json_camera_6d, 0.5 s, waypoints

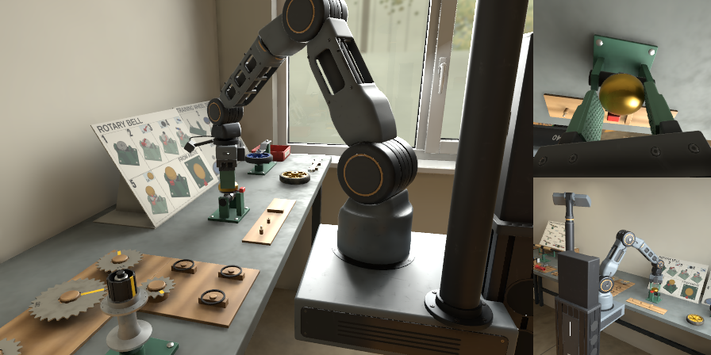R -105 9 980, 1 96 29, -8 -28 96, 51. Base. Camera 1206, -2 -96 -28
{"arm": {"position": [-0.105, 0.009, 0.980], "rotation": [-0.997, 0.029, -0.077, -0.082, -0.284, 0.955], "gripper": 0.051}, "base": [0.000, 0.000, 0.000]}

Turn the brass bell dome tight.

{"arm": {"position": [-0.106, 0.011, 0.981], "rotation": [-0.828, -0.153, 0.539, 0.561, -0.237, 0.793], "gripper": 0.065}, "base": [0.000, 0.000, 0.000]}
